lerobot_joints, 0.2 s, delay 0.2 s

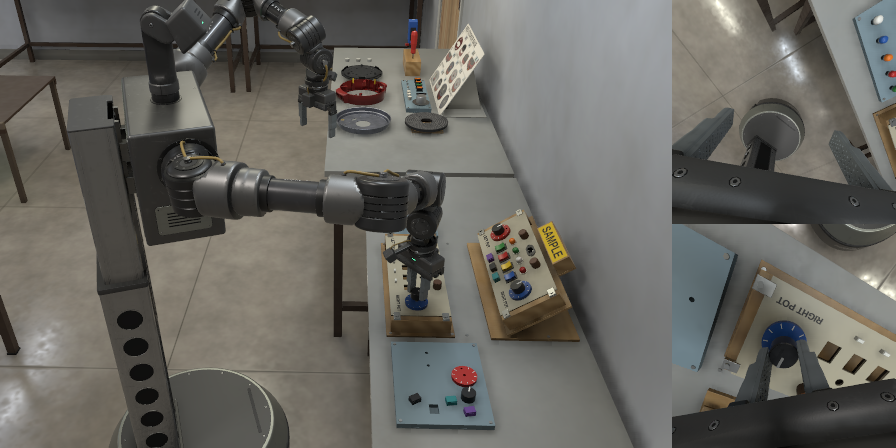R joints 95 36 -113 89 -70 5 122, 559 -311 86, 0 0 -100, -36 93 0, 30. L joints 130 36 -127 115 -66 23 12, 481 283 268, 0 0 -100, 47 -88 0, 110. Torso joints 746. Camera 1 -1415 1069, 25 80 -54, 95 -30 0
{"right_j1.pos": 95.3, "right_j2.pos": 36.0, "right_j3.pos": -113.3, "right_j4.pos": 89.1, "right_j5.pos": -69.9, "right_j6.pos": 4.5, "right_j7.pos": 121.9, "right_grip.pos": 27, "left_j1.pos": 129.7, "left_j2.pos": 35.6, "left_j3.pos": -127.2, "left_j4.pos": 115.2, "left_j5.pos": -65.9, "left_j6.pos": 23.4, "left_j7.pos": 12.2, "left_grip.pos": 100, "t1.pos": 745.9}

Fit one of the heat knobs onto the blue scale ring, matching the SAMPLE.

{"right_j1.pos": 94.3, "right_j2.pos": 35.8, "right_j3.pos": -113.4, "right_j4.pos": 88.4, "right_j5.pos": -69.1, "right_j6.pos": 3.9, "right_j7.pos": 121.5, "right_grip.pos": 1, "left_j1.pos": 129.7, "left_j2.pos": 35.5, "left_j3.pos": -127.2, "left_j4.pos": 115.2, "left_j5.pos": -65.9, "left_j6.pos": 23.4, "left_j7.pos": 12.2, "left_grip.pos": 100, "t1.pos": 745.9}
